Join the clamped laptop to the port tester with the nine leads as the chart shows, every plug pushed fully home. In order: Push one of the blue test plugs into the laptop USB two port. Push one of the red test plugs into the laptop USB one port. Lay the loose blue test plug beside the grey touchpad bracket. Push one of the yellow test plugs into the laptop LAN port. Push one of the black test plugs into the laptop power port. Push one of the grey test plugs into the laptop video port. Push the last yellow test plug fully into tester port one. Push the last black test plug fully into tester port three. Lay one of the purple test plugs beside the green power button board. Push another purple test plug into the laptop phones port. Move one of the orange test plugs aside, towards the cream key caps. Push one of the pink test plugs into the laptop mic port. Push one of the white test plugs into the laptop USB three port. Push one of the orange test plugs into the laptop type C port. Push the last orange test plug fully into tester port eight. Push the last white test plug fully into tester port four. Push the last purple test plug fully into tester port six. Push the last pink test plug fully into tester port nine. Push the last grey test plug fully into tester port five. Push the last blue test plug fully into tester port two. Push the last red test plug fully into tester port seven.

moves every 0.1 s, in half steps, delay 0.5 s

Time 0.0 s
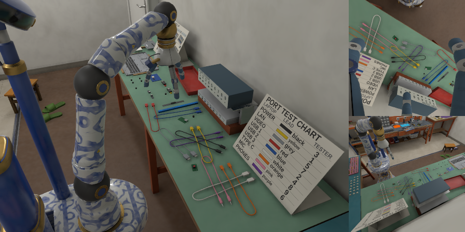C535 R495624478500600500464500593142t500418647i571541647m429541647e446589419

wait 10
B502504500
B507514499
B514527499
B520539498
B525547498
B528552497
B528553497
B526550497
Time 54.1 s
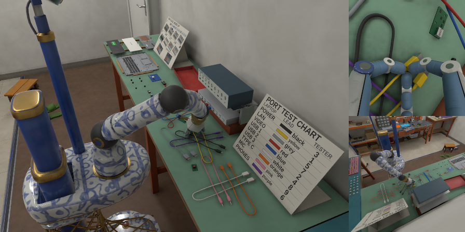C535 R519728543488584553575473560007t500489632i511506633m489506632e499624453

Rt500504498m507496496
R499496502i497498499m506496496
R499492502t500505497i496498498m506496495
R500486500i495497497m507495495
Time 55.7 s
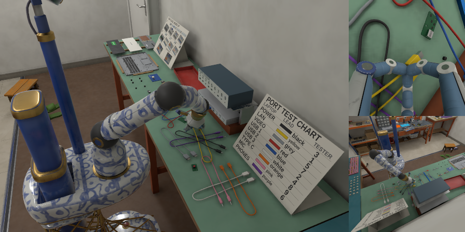C535 R519721543488584553575473560000t500492633i505503631m492506633e497620452

R497420530500504500500t500513490i486492488m516489485
R492416552502512501500
R489424575504524501500t500514489i485491486m517488483
R488446587504536501500m518488483
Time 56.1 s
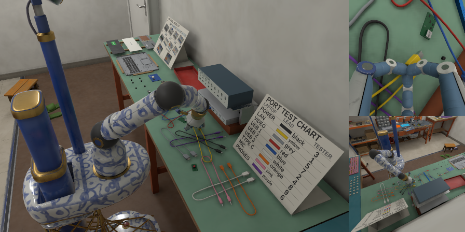C535 R519719543488584553575473560000t500492633i505504631m492506633e496620452

R487468591504546501500t500515488i484490485m519488482
R486486586507552501500m519487481
R487496576508556499500t500516488i483490484
R488502564507556498500t500516487i482489483m520487480
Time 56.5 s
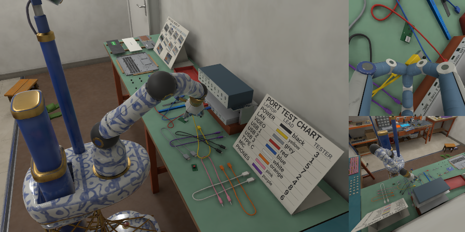C535 R519706549490584554578473556000t500492633i505504631m492506633e490612455

R489504553505552497500i482489482m521486478
R491504544505548497500t500517486i481488481
R493504535505546497500t500517485m522485477
R493506532504546495500t500518485i480488480m522485476e406500591
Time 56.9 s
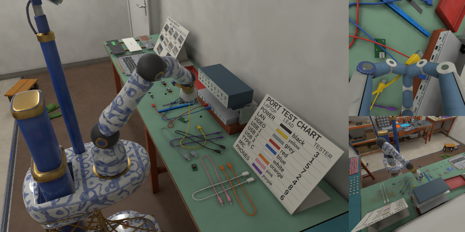C535 R517698569509582557593473525000t500492633i505504631m493506633e481603471

R494506531504546495500t500518484i479488479m523485475e400510592
R497508530504546495500e391524597
R497508530502546494500t500519483i478487477m524484473e385538595
R495508529502550494500
